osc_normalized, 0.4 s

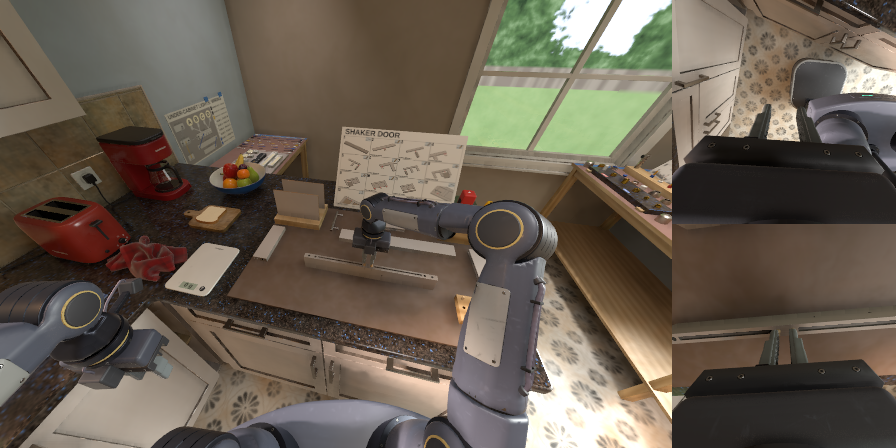R 541 -130 1012, 2 0 -100, -26 -97 -1, 14. L 199 330 1126, 0 0 -100, 0 -100 0, 36. Base. Head -2 41. Camera 53 -2 1600, 75 -3 -66, -4 -100 0

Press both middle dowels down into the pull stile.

[-0.001, 0.002, -0.022, 0.000, 0.000, 0.000, 0.74, 0.000, 0.000, 0.000, 0.000, 0.000, 0.000, 0.35, 0.000, 0.000, 0.000, 0.000, 0.000]
